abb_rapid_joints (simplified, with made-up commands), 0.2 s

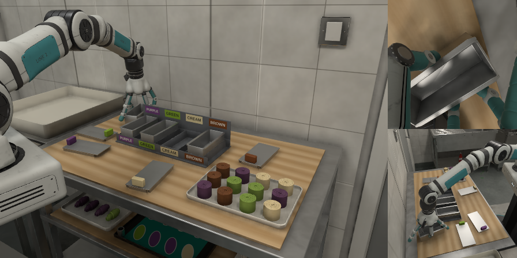R joints -32 68 44 0 60 96, 710 410 53, 12 7 -99, 44 -90 -1, 59, tips 0 -38 146, 106 -34 135, 21 31 146, -20 31 146, -108 -35 133. Torso joints 713. Base. Camera -31 -641 492, 65 65 -39, 70 -71 -2
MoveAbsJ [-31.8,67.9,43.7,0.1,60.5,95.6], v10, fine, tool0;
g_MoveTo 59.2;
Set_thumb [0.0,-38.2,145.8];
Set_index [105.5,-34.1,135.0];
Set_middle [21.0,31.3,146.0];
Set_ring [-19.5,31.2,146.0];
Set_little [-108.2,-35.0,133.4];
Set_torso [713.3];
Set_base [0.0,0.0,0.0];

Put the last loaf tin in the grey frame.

MoveAbsJ [-31.8,66.8,44.2,0.1,60.9,95.5], v60, fine, tool0;
g_MoveTo 44.2;
Set_thumb [0.0,-24.0,141.2];
Set_index [99.5,-32.1,139.0];
Set_middle [15.5,19.7,142.1];
Set_ring [-15.8,18.2,142.0];
Set_little [-100.9,-32.9,138.9];
Set_base [0.0,0.1,0.0];
